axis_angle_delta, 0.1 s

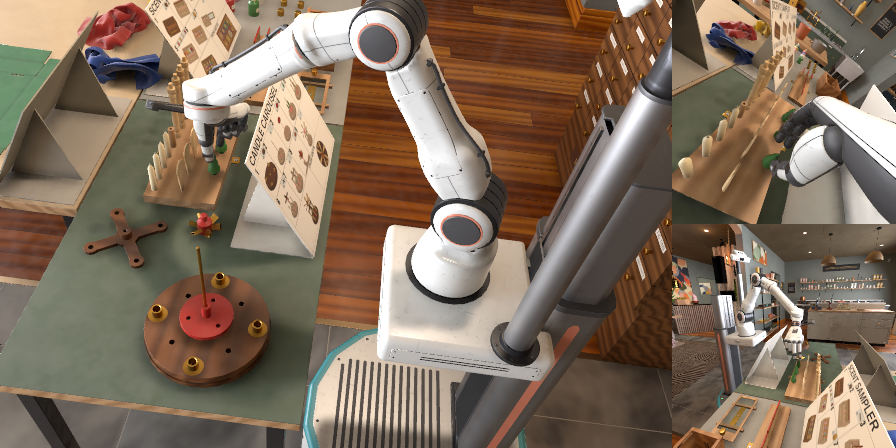R 613 -295 108, 7 -5 -100, 1 -100 5, 34, tips 21 39 177, 34 94 178, 9 94 178, -14 57 93, -30 56 85. Base. Camera 286 770 1059, 1 -68 -74, -99 -10 9

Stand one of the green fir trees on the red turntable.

position: 0.0 0.0 -1.6; gripper: 3.5; thumb: 0.0 0.0 0.0; middle: 0.0 0.0 0.0; ring: 0.0 -0.1 0.0; little: 0.0 -0.1 -0.1
base: 0.0 0.0 0.0
